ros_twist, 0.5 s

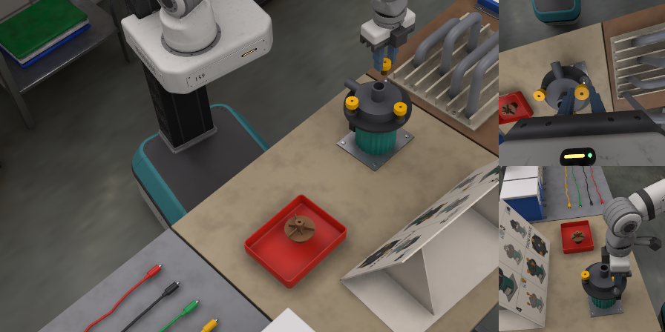R 609 220 206, -1 -1 -100, -3 100 -1, 27. Camera 1514 -575 1368, -56 27 -78, 53 84 -9

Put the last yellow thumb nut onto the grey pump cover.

twist: {linear: {x: 0.000, y: 0.009, z: -0.042}, angular: {x: 0.01, y: -0.01, z: 0.12}}
gripper: {position: 0.016}
